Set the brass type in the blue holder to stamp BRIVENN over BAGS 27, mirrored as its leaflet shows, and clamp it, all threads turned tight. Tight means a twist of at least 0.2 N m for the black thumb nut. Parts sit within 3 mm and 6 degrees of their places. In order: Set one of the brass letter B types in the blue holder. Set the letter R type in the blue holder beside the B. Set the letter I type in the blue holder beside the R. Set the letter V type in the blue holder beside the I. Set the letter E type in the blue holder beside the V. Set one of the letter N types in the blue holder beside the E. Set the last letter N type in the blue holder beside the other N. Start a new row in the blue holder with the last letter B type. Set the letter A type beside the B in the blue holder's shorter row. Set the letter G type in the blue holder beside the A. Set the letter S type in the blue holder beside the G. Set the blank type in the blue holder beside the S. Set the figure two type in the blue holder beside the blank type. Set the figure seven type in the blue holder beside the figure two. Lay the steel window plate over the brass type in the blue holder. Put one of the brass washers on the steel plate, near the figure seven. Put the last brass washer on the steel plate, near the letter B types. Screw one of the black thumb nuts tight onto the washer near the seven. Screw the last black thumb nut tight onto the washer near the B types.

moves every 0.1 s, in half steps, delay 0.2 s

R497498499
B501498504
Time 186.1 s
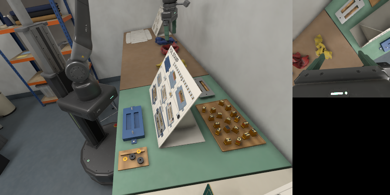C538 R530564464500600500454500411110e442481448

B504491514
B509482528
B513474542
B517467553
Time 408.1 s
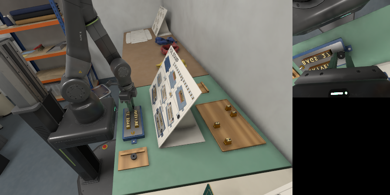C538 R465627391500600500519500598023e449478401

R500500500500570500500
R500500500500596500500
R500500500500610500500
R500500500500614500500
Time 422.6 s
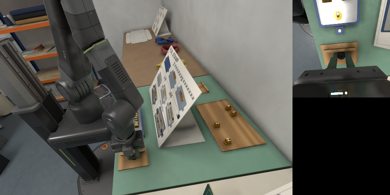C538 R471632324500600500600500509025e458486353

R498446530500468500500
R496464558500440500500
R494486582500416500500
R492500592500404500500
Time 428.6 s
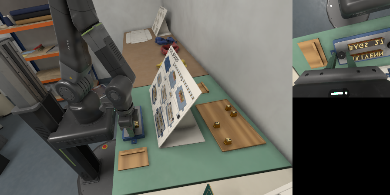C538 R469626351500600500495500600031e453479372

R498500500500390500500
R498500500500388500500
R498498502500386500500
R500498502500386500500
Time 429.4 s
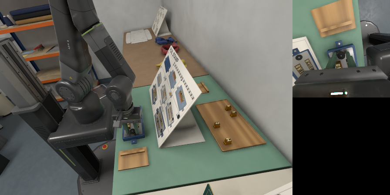C538 R469626351500600500400500497031e453479372

R498500500500386500500
R498498502500386500500
R500498502500386500500
R500500500500386500500
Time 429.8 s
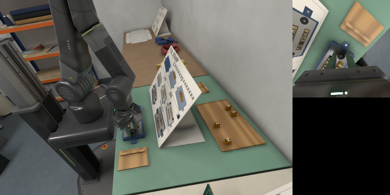C538 R469626351500600500438500422031e453479372

R498500500500386500500
R498500500500386500500
R500498502498386500500
R500498502498386500500
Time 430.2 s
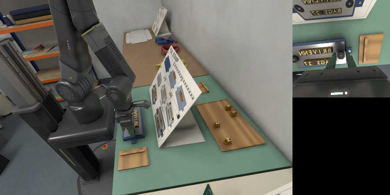C538 R469626351500600500519500402031e453479372

R498500502500386500500
R500500500500386500500
R500500500500386500500
R500500500500386500500
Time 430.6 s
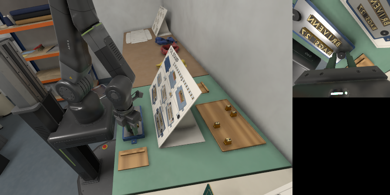C538 R469626351500600500587500451031e453479372

R498500500500388500500
R498498500500394500500
R498498502500416500500
R500500502500444500469
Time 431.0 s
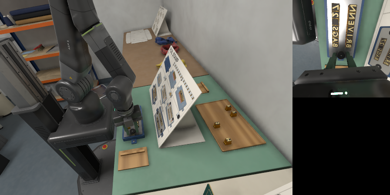C538 R469626351500600500594500533031e453479372

R500500500500472500500
hold
hold
hold
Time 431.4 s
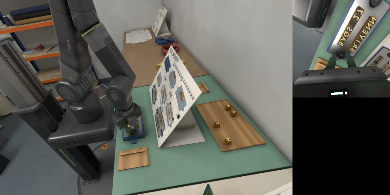C538 R469626351500600500577500564031e453479372

hold
R498500502498504500500
R498500502498520500500
R498500502500540500500
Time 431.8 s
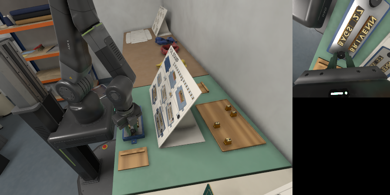C538 R469626351500600500577500564025e453479372

R498500502500570500500
R498500502500598500500
R498500502500610500500
R498500502500614500500
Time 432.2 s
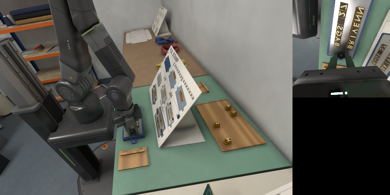C538 R469626351500600499596500528025e453479372

R500500502500614500500
R500500502500614500500
R500500502500614498500
R500500502500614498500
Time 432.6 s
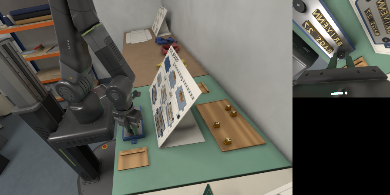C538 R469626351499600500584500446025e453479372

R500500500500614500500
R500500500500614500500
R502500500500614498500
R502500500500614498500
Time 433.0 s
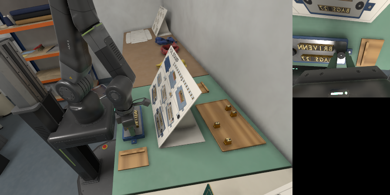C538 R469626351499600500514500401025e453479372

R502500500500614500500
R500500500500614500500
R500500498498616500500
R500500498498616500500
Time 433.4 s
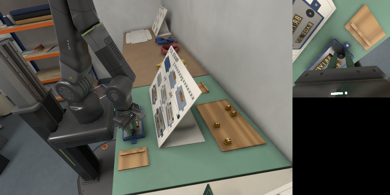C538 R469626351500600500434500425025e453479372

R500500498500614500500
R500500498500614500500
R500500498498614500500
R498500498498614500500
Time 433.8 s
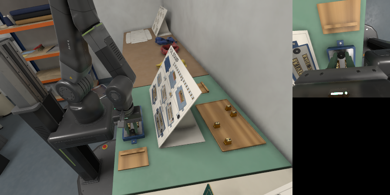C538 R469626351500600501400500503025e454479372

R498500498498614500500
R498500498500614500500
R498500498500612500500
R498500498498606500500
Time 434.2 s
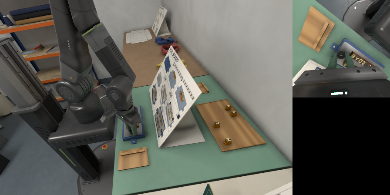C538 R469626351500600500437500578025e454479372

R498500500498582500500
R498500500500556500500
R498500500500528500500
hold
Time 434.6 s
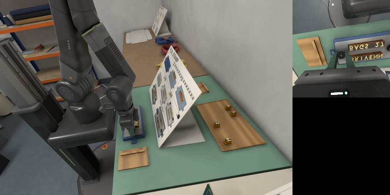C538 R469626351500600500501500600025e454479372

hold
R498500500500500500510
R498500500500500500506
hold
hold
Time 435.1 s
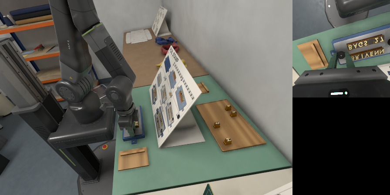C538 R469626351500600500509500600025e454479372

hold
hold
R498498500498496500500
R498498500498482500500
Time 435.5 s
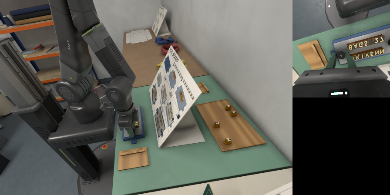C538 R469627351500600500509500600031e454479372

R500500502500460500500
R500500502500428500500
R500500500500402500500
R500498500500392500500
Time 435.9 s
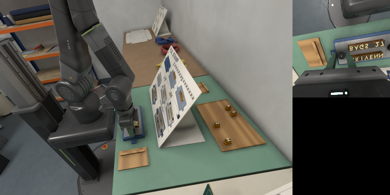C538 R469626351500600500494500600031e454479372

R500498500500388500500
R498500502500386500500
R498500502500386500500
R500500500500386502500
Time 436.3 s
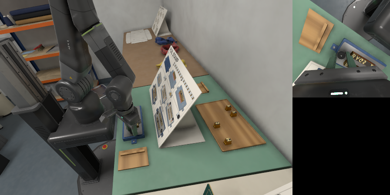C538 R469626351500600500425500566031e453479372

R500500500500386500500
R500500500500386500500
R498498500500386500500
R498498502500386500500
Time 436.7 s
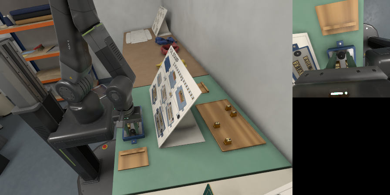C538 R469627351500600500401500486031e454479372

R498500502500386500500
R500500500500386500500
R500500500500386500500
R500500500498386500500
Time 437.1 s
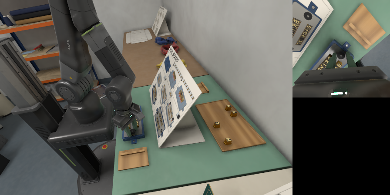C538 R469626351500600500446500416031e453479372

R498500502498386500500
R498498502500386500500
R500498500500386500500
R500500500500386500500
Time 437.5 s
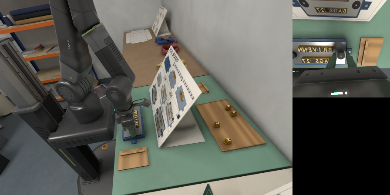C538 R469627351500600500539500408031e453479372

R500500500500386500500
R500500500500386500500
R498498502498386500500
R498498502498388500500
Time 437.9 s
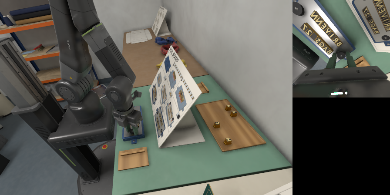C538 R469626351500600500592500460031e454479372

R498500500500394500500
R500500500500416500500
R500500500500444500469
R500500502500472500500
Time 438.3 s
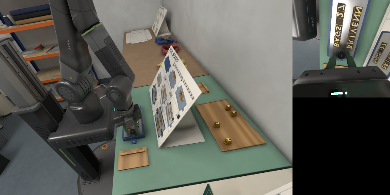C538 R469626351500600500591500542031e454479372

hold
hold
R498498500
hold
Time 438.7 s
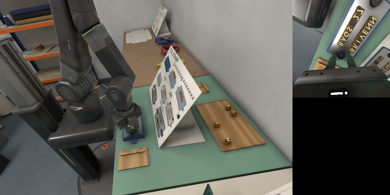C538 R469627351500600500577500564025e454479372

R498498500500504500500
R500498500500518500500
R500498500500540500500
R500498500500572500500
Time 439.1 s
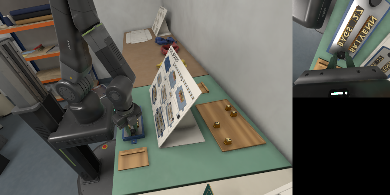C538 R469627351500600500581500559025e454479372

R500498500500598500500
R500498500500610500500
R500498500500612500500
R500498500500614500500
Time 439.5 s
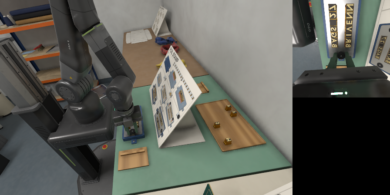C538 R469627351500600500600500507025e454479372

R500498500500614500500
R500498500500614500500
R500498500500614500500
R500498500500614500500
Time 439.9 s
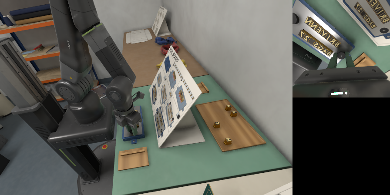C538 R469627351500600500562500422025e454479372

R500498500500614500500
R500498500500614500500
R500498500500614500500
R500498500500614500500
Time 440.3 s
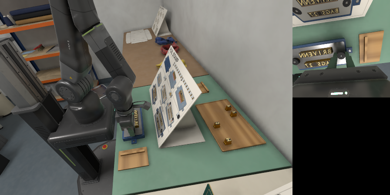C538 R469627351500600500481500402025e454479372

R500498500500614500500
R500498500500614500500
R500498500500614500500
R500498500500614500500
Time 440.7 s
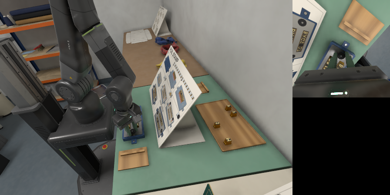C538 R469627351500600500413500451025e454479372

R500498500500614500500
R500498500500614500500
R500498500500614500500
R498498500500614500500
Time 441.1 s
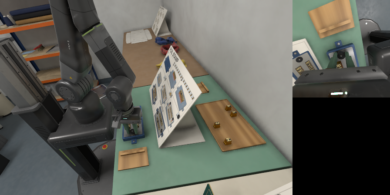C538 R469627351500600500403500524025e454479372

R498498500500614500500
R498498500500612500500
R498498500500606500500
R498498500500584500500
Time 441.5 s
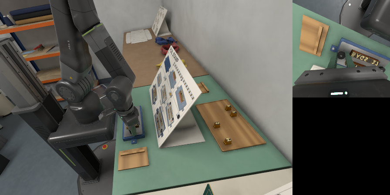C538 R469627351500600500455500589025e454479372

R498498500500556500500
R498498500500528500500
hold
hold
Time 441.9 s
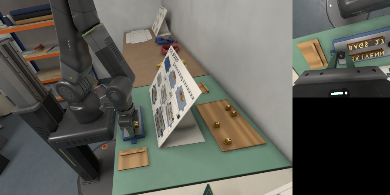C538 R469627351500600500508500600025e454479372

R498498500500500500510
R498498500500500500506
hold
hold
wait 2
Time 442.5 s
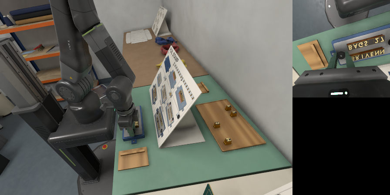C538 R469627351500600500510500600026e454479372

R500500500500496500500
R500500500500480500500
R500500502500460500500
R500500502500430500500
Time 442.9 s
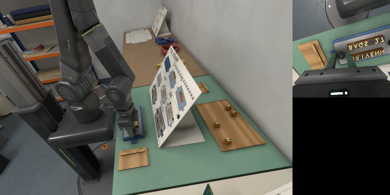C538 R469627351500600500509500600031e454479372

R498498500500402500500
R498498500500390500500
R500500502500388500500
R500500502500386500500
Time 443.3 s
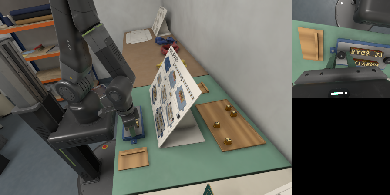C538 R469627351500600500450500586031e454479372

R500500500500386500500
R498500500500386500500
R498500500500386500500
R500498502500386500500
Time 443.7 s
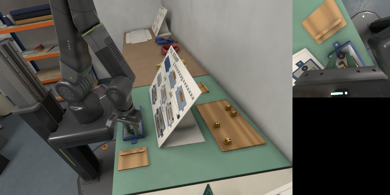C538 R469627351500600500404500529031e454479372

R500498502500386500500
R500500500500386500500
R498500500498386500500
R498498500498386500500
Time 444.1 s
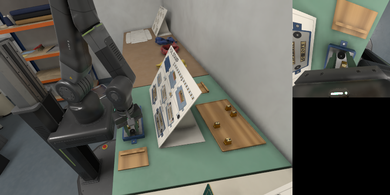C538 R469627351500600500416500446031e454479372

R498498502500386500500
R500500500500386500500
R500500500500386500500
R500500500500386500500
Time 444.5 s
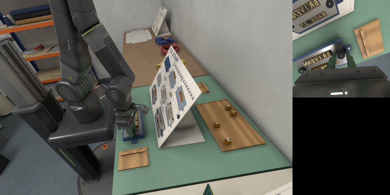C538 R469627351500600500487500401031e454479372

R500500502498386500500
R498500502498386500500
R498498500500386500500
R500498500500386500500
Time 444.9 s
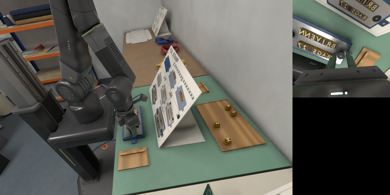C538 R469627351500600500567500425031e454479372

R500500500500386500500
R498500502500388500500
R498500500500394500500
R500498500498416500500
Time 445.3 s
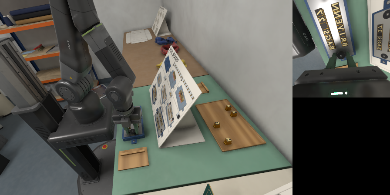C538 R469627351500600500599500513031e454479372

R500498500500444500469
R500500502500472500500
hold
hold
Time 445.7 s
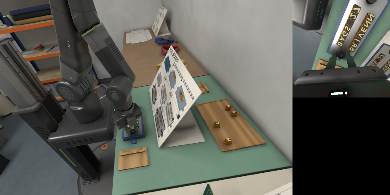C538 R469627351500600500579500561031e454479372

hold
hold
R498498500500504500500
R498498500500520500500
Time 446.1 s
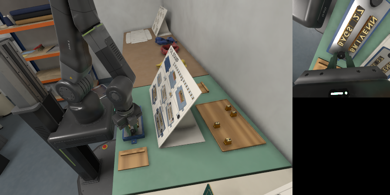C538 R469627351500600500577500564025e454479372

R498498500500540500500
R498498500500570500500
R498498500500598500500
R498498500500610500500
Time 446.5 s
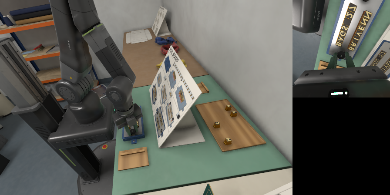C538 R469627351500600500589500545025e454479372

R498498502500612500500
R500498502500614500500
R500498500500614500500
R500498500500614500500
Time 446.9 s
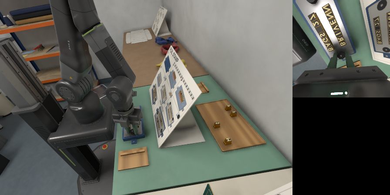C538 R469627351500600500594500465025e454479372

R500498500500614500500
R500498500500614500500
R500498500498614500500
R500498500498614500500
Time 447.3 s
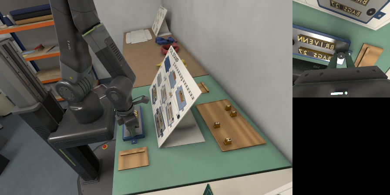C538 R469627351500600500534500406025e454479372

R500498500500614500500
R500498500500614500500
R500498500500614500500
R500498500498614500500
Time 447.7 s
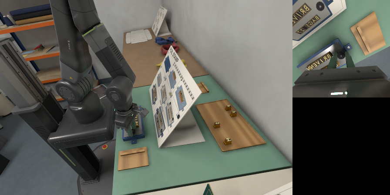C538 R469627351500600500451500413025e454479372

R500498498498614500500
R500498498500614500500
R500498498500614500500
R500498498498614500500
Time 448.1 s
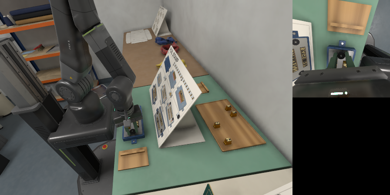C538 R469627351500600500402500481025e454479372

R498498498498614500500
R498498498498614500500
R498498500498614500500
R498498500498612500500
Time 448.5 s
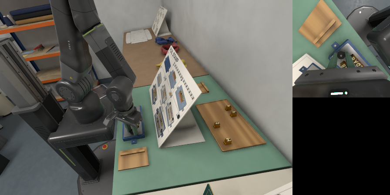C538 R469627351500600500422500562025e454479372

R498498500500606500500
R498498500500584500500
R498498500498556500500
R498498500498528500500
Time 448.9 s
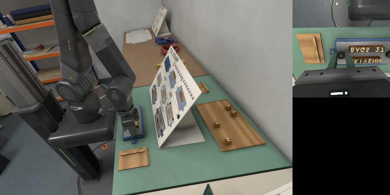C538 R469627351500600500491500600025e454479372

hold
hold
R498498500500500500510
R498498500500500500506
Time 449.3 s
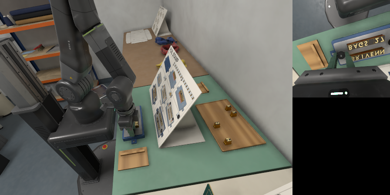C538 R469627351500600500510500600025e454479372

hold
hold
hold
hold
